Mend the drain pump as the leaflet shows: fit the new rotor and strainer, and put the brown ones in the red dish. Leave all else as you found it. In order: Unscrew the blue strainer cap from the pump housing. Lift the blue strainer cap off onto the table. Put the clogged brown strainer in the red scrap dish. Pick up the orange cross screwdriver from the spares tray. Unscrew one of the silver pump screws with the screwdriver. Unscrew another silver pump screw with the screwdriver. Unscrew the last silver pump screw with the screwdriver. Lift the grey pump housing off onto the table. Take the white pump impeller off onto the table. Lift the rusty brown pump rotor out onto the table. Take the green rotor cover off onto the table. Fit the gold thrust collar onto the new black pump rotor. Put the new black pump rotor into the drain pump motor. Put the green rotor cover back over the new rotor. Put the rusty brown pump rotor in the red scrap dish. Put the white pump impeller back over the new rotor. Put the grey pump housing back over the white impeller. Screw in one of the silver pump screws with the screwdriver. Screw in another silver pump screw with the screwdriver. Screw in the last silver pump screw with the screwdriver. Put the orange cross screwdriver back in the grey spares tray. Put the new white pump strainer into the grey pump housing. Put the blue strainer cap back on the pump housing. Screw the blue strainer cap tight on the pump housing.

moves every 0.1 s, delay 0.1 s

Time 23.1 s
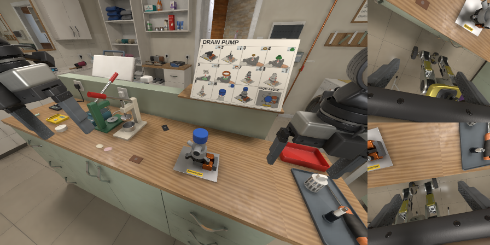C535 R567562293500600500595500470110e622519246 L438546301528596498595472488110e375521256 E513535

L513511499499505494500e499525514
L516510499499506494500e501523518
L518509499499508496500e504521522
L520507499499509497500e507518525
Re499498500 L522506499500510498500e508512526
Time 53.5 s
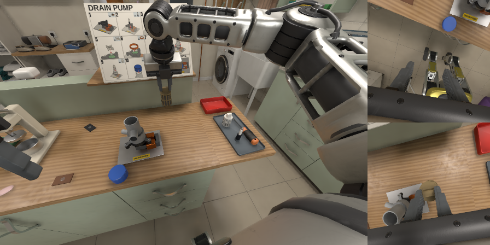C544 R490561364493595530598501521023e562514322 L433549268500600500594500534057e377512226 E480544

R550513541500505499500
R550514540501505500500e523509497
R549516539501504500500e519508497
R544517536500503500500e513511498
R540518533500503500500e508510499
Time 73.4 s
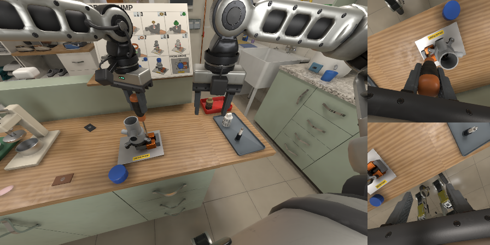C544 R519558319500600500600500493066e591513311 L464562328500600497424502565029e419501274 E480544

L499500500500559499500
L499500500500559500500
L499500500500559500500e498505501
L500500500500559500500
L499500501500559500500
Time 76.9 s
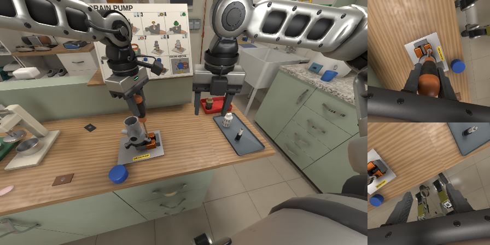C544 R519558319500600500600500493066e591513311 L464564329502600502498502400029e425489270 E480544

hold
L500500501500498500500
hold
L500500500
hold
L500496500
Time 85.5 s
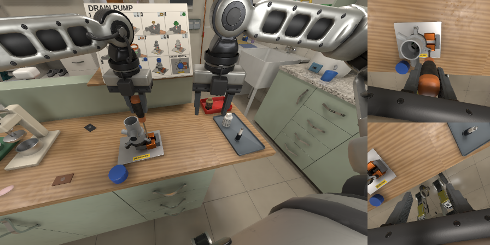C544 R519558319500600500600500493066e591513311 L464564329498600501594501535029e415511276 E480544

L500502499499441501500
L500502499499440500500
L500502498500440500500e502492498
L500502498499440500500
L501502499499441500500
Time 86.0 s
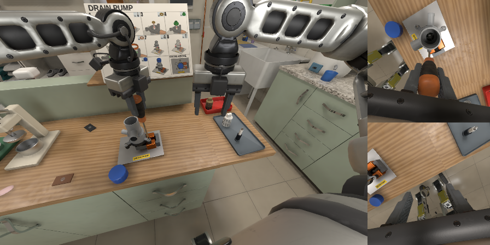C544 R519558319500600500600500493066e591513311 L464564329499600499509501600029e416508276 E480544

L501502499499441500500
L501502499499440500500e503491498
L501502499499440500500
L501502499499441500500
L501502500499441500500
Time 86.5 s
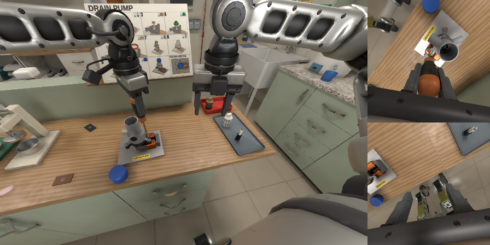C544 R519558319500600500600500493066e591513311 L464564329500600498421501561029e417504275 E480544

L501502500499441499500
L501502500500441499500e503489496
L501502500500440500500
L501502501499440500500
L501502501500441499500
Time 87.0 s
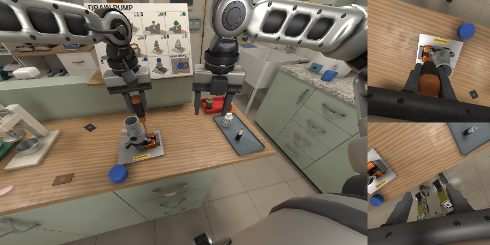C544 R519558319500600500600500493066e591513311 L464564329502600499416502446029e419498273 E480544

L501502501500441500500
L501502501500441500500e510485495
L500502501500440500500
L500501500500444500500
L500497500500466500500
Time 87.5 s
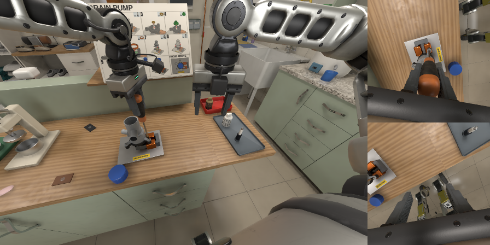C544 R519558319500600500600500493066e591513311 L464564329501600502499502400029e424491270 E480544

L500493500500492500500
L500493500500523500500
L500496500500547500500
L500501500500557500500
L501502500500558499500
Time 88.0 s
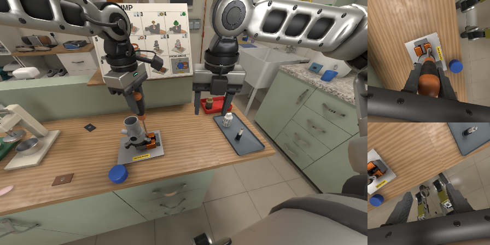C544 R519558319500600500600500493066e591513311 L464562329502600501452501412029e422493271 E480544

L501502499500559499500
L500501499501559500500e494510503
L500500499501559500500
L500499499500559500500
L499500500500559500500
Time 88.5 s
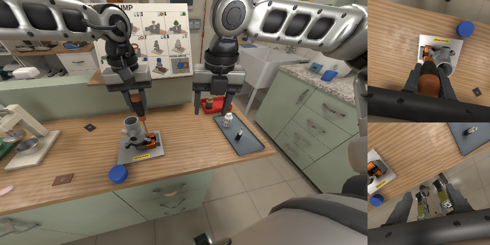C544 R519558319500600500600500493066e591513311 L464562328502600498400502504029e418500273 E480544

L499500500500559500500
L500500500500559500500
L500500499500559500500e499506502
L499500499500559500500
L499500500500559500500
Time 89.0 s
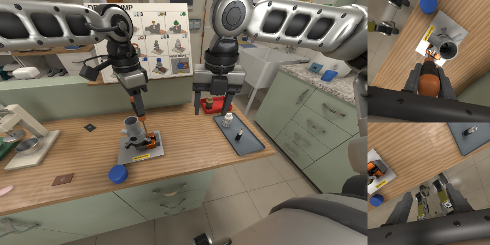C544 R519558319500600500600500493066e591513311 L464562328500600498460502592029e417505275 E480544

L499500500500559500500
L500500500500559500500
L500500500500559500500
L500500501500559500500e499504501
L499500501500559500500
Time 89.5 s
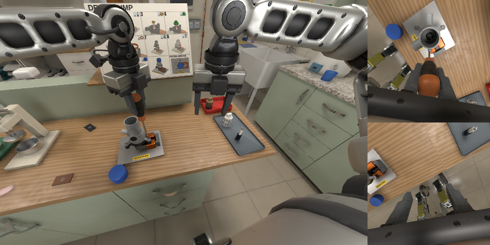C544 R519558319500600500600500493066e591513311 L464562328498600500565502576029e416509276 E480544

L500499501500559500500
L500500500500559500500
L500501500500555501500
L500504501500534501500
L501507500500508500500
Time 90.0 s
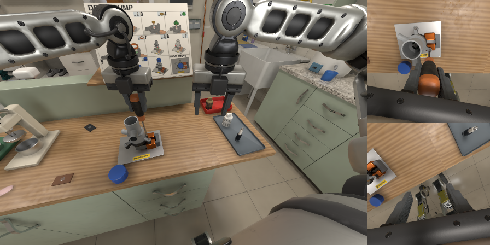C544 R519558319500600500600500493066e591513311 L464563329498600502599502490029e414513276 E480544

L500505500500477500500
L500505500500453499500e501495499
L500505500500442499500e502493499
L500505500500440500500e503495500
L500505500500439500500e502495499
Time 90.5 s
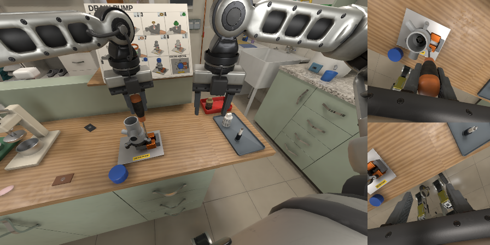C544 R519558319500600500600500493066e591513311 L464563329497600500570502571029e416510276 E480544

L500505500500439500500
L500505499500440500500
L500505499500440500500
L500505500500439500500
L500505500499439500500
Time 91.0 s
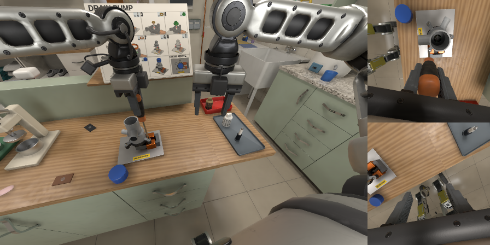C544 R519558319500600500600500493066e591513311 L464563328499600498477501597029e416507276 E480544

L501505500499440500500e503492498
L501505500499440500500e504490498
L501505500499440501500
L501505500499440500500
L500505500499440500500
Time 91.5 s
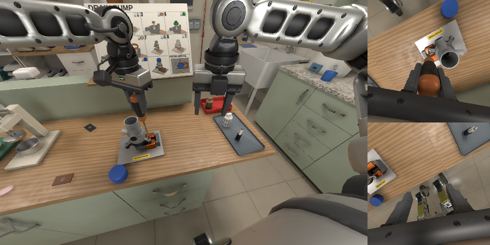C544 R519558319500600500600500493066e591513311 L464563329501600499402502522029e418502274 E480544

L500505500499439500500
L500505500499439500500
L500505500499440500500e506488496
L500505500499440500500e507486495
L500505500499439500500
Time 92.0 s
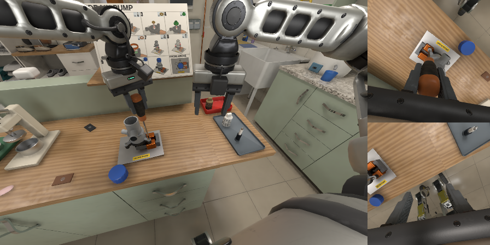C544 R519558319500600500600500493066e591513311 L464563329502600501447502415029e420496272 E480544

L500505500499439500500
L500505500500444500500
L500505500500465500500
L500505500500487499500
hold
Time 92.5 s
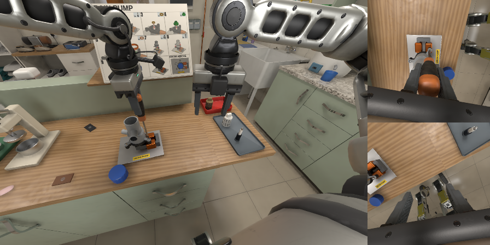C544 R519558319500600500600500493066e591513311 L464563329501600503508502400029e424491270 E480544

hold
L500498500
L500493500499503500500
L500493500500524500500
L501497500500546500500
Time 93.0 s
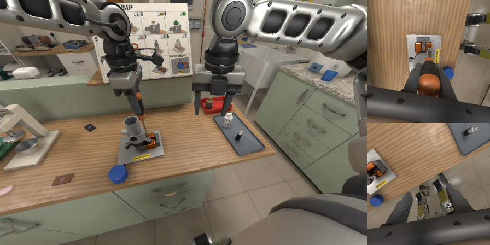C544 R519558319500600500600500493066e591513311 L464561329502600502493502400029e423491270 E480544

L501501499500556500500
L500502500500559500500
L500501499500559500500
L501500499500559500500e496510504
L500500499500559500500
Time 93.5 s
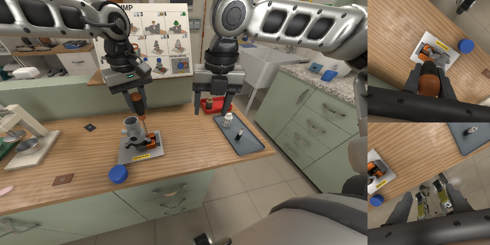C544 R519558319500600500600500493066e591513311 L464562329502600499404502471029e419498273 E480544

L500500500500559500500
L500500500500559500500
L500500499500559500500
L499500499500559500500e499507502
L499500500500559500500
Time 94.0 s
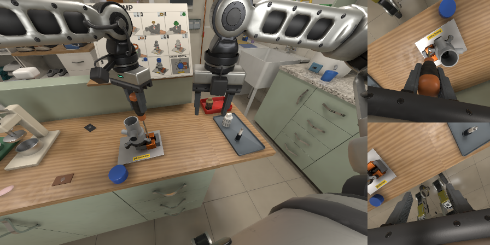C544 R519558319500600500600500493066e591513311 L464561328500600498424502565029e417504274 E480544

L500500500500559500500
L500500499499559500500
L499500500500559500500
L499500501500559500500
L499500500500559500500e498504501
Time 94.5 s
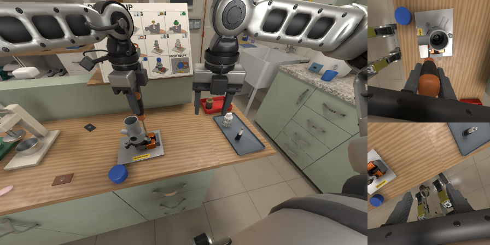C544 R519558319500600500600500493066e591512311 L464561328498600499526502597029e416508276 E480544

L500500500500559500500
L500500501500559500500
L500500501499559500500
L500500501500559500500
L500501501500555500500
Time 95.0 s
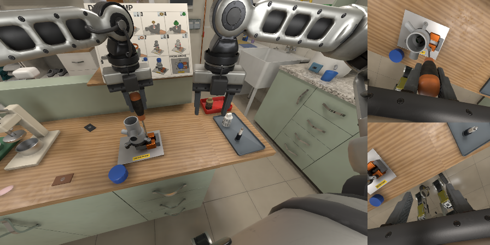C544 R519558319500600500600500493066e591513311 L464561329498600501598502519029e415512276 E480544

L500504500500534500500
L500507500500508500500
L500504500500477500500e501496499
L500501499500453500500e502493499
L499500498499443501500
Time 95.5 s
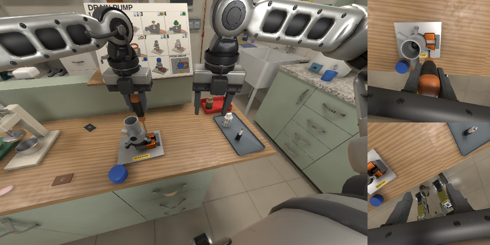C544 R519558319500600500600500493066e591513311 L464563329498600502597501525029e414512276 E480544

L500500498499441501500
L500500498499441500500
L500500498499441500500e504491499
L500500499499441500500
L501500499499441500500
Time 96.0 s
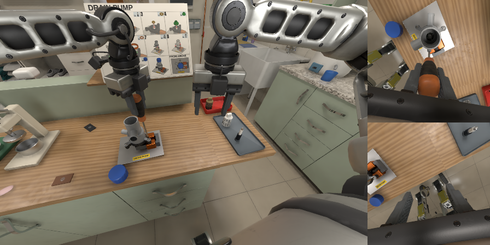C544 R519558319500600500600500493066e591513311 L464563329498600499520501598029e416508276 E480544

L501500499499441500500
L501501499499441500500
L501501499499441499500
L501501500499441499500e502491497
L501500500499441499500
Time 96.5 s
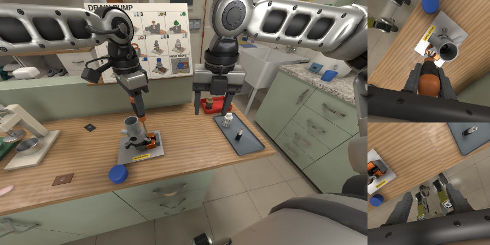C544 R519558319500600500600500493066e591513311 L464563329500600498421502561029e417504275 E480544

L502500500500441500500
L502500500500441500500
L501500501500441499500
L501500501500441499500
L501500501500441499500
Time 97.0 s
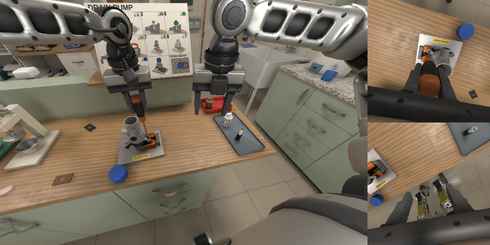C544 R519558319500600500600500493066e591513311 L464563329502600499411501455029e419499273 E480544

L501500501501441499500e505486495
L500500501501441499500
L500500501501441500500
L500500501500446500500
L499499501500470500500
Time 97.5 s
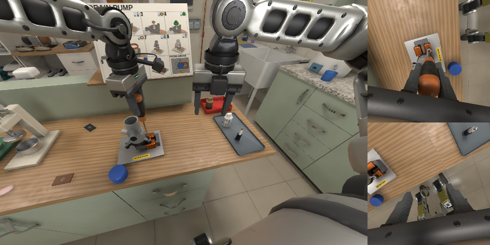C544 R519558319500600500600500493066e591513311 L464563329501600501498501400029e422493271 E480544

L499497501501495500500
L500495500
L500494500500502500500
L500492500
L500491500
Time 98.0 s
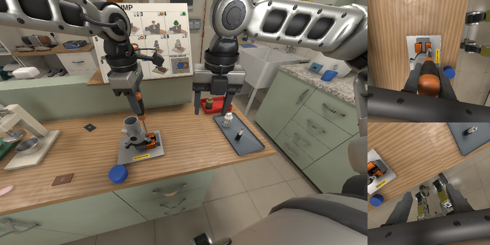C544 R519558319500600500600500493066e591513311 L464560329502600502502502400029e422491270 E480544

L500494500
hold
hold
L500500501500522500500
L501500502500545500500
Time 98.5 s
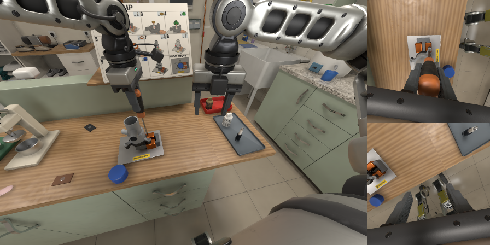C544 R519558319500600500600500493066e591513311 L464559329502600502479502402029e422492270 E480544

L500501505500553500500
L499501507500553500500
L499501509500553500500
L499501510500553500500e504511508
L498501511500553500500
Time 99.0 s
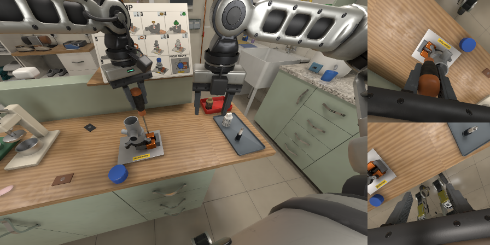C544 R519558319500600500600500493066e591513311 L464560333503600499410502456029e421500275 E480544

L496500512501553500500
L494500512501553500500
L492500512500553500500
L491500512500553500500
L490500511500553500500
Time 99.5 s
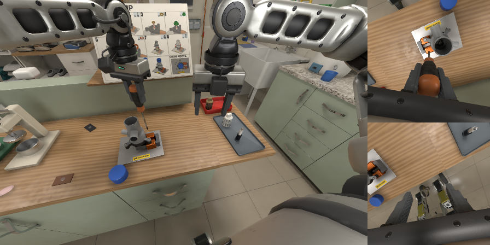C544 R519558319500600500600500493066e591513311 L460560340501600498415502552029e424507278 E480544

L488500509500553500500
L486500507500553500500
L486500505500553500500
L486499504500554500500
L487499503500554500500
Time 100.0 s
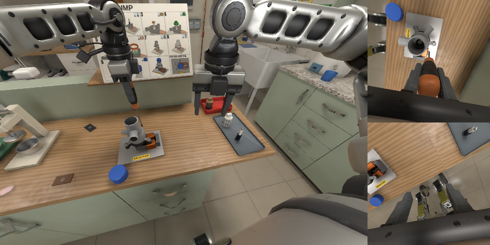C544 R519558319500600500600500493066e591513311 L453560343499600498498502600029e423511279 E480544

L488500503500553500500
L490500502500553500500
L491500501500553500500e494499497
L494500500500553500500
L497499500500549500500
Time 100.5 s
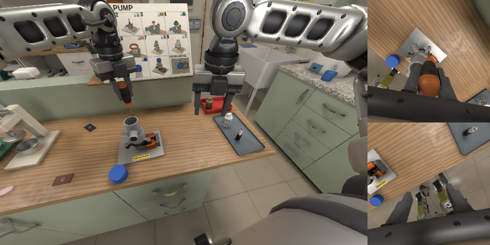C544 R519558319500600500600500493066e591513311 L448560344498600500588502547029e420511278 E480544

L499499500500531500500
L499500500500511500500
hold
L500500500500500500500
L500501500
L500505501
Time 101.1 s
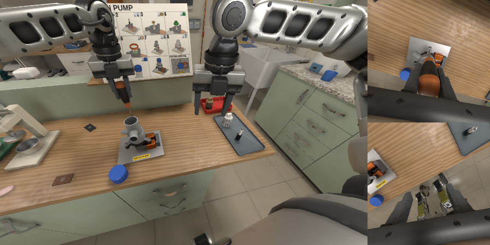C544 R519558319500600500600500493066e591513311 L447560344498600501595502530029e419512278 E480544

L500509501501500499500
L500509501
L500507500
L501505500
L500505500500496500500
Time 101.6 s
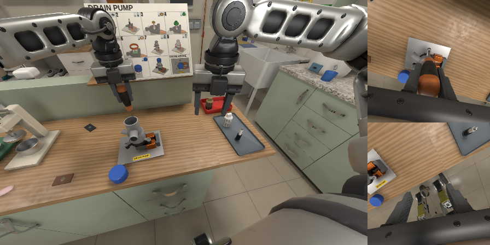C544 R519558319500600500600500493066e591513311 L447564345499600502595501530029e418514278 E480544

L500504500500475500500
L500503500500453500500
L500503500500443500500
L500503500500441500500
L500503500500440500500
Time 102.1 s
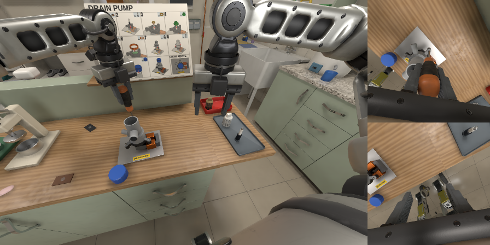C544 R519558319500600500600500493066e591513311 L447564345498600500545501589029e419513279 E480544

L500503500500440500500
L500503500500441500500e502495499
L500503500500441500500
L501502500500440500500
L501502500500440501500
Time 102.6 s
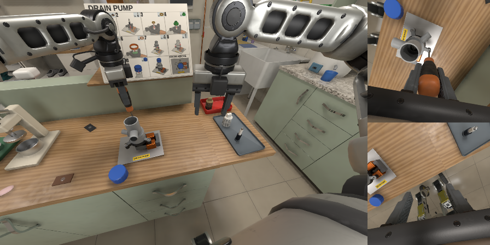C544 R519558319500600500600500493066e591513311 L448564344499600498430501572029e420511279 E480544

L501502500500441500500
L501502500500441500500
L500502501500440500500
L501502501500440500500
L500502501500441500500e502493499
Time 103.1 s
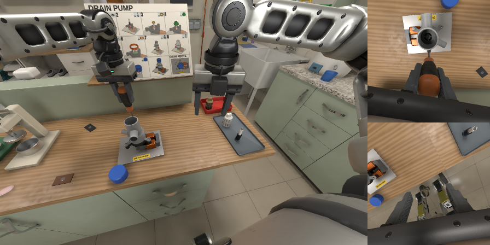C544 R519558319500600500600500493066e591513311 L448564344501600498402501479029e421510278 E480544

L500502501500441500500
L500502501500441500500
L500502501500441501500
L500502501500441500500
L500502501500441500500
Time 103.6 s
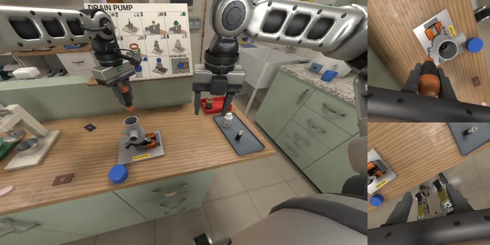C544 R519558319500600500600500493066e591513311 L448564345502600500486501401029e421506277 E480544

L499502501500440500500
L499501501500444500500
L500497501500466500500
L500493500500492501500
L500493500500523500500
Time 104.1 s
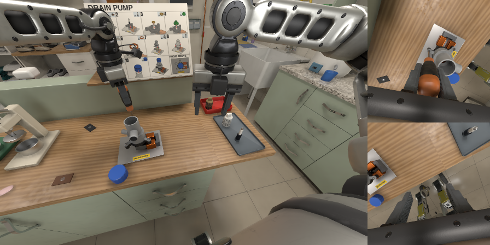C544 R519558319500600500600500493066e591513311 L448563345501600501547501412029e423503276 E480544

L501497500500547500500
L500501500500557500500
L500502499500558500500e498504501
L500502499500559500500
L501500499500559500500
